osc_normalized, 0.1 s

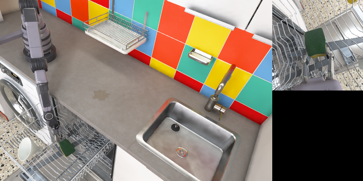R 488 -267 676, 50 -6 -86, -19 -98 -4, 43. Camera 1111 -624 1806, -34 63 -70, 81 58 13

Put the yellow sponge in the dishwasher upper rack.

[0.006, -0.002, 0.006, 0.000, 0.000, 0.000, -0.79]
